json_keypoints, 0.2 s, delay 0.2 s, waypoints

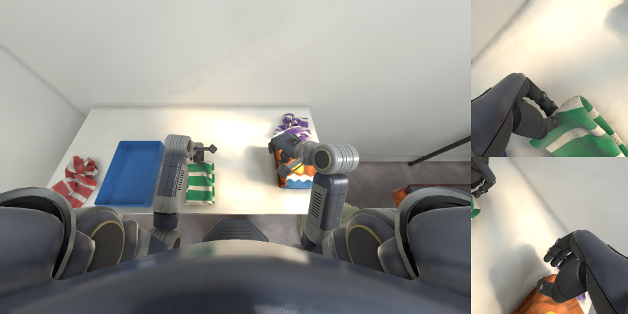R 368 -147 243, 8 4 -100, 90 42 9, 30, tips 15 24 124, 21 69 126, 4 69 126, -13 70 121, -27 72 109. L 421 161 93, -26 1 -97, -97 5 26, 3, tips 16 -33 125, 21 -51 126, 9 -51 126, -13 -47 122, -28 -48 109. Base. Head 0 62. Camera 97 0 746, 47 0 -88, 0 -100 0
{"right": {"points": [358.5, -152.3, 362.8, 345.6, -158.0, 241.1, 390.9, -137.0, 245.6], "thumb": [14.8, 24.2, 124.2], "index": [20.8, 69.4, 125.6], "middle": [4.1, 69.4, 125.6], "ring": [-12.9, 70.0, 121.4], "little": [-27.1, 72.2, 109.1]}, "left": {"points": [451.5, 159.6, 208.8, 409.5, 161.4, 95.8, 432.1, 160.2, 89.8], "thumb": [15.8, -32.7, 125.0], "index": [21.5, -51.0, 125.8], "middle": [8.6, -51.1, 126.1], "ring": [-12.7, -47.3, 122.2], "little": [-27.9, -48.5, 109.2]}, "base": [0.0, 0.0, 0.000], "head": [-0.001, 1.081]}

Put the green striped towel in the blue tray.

{"right": {"points": [358.2, -151.9, 363.0, 345.0, -158.1, 241.2, 390.5, -136.8, 245.6], "thumb": [14.7, 23.4, 124.3], "index": [20.8, 69.5, 124.9], "middle": [4.1, 69.9, 125.3], "ring": [-12.9, 70.1, 121.4], "little": [-27.1, 72.3, 109.0]}, "left": {"points": [438.0, 162.4, 266.3, 407.9, 164.3, 149.7, 427.6, 163.2, 146.3], "thumb": [20.4, -74.6, 103.9], "index": [18.3, -26.5, 114.0], "middle": [4.6, -39.1, 119.5], "ring": [-12.5, -47.4, 121.9], "little": [-27.8, -48.4, 109.2]}, "base": [0.7, 0.0, 0.000]}
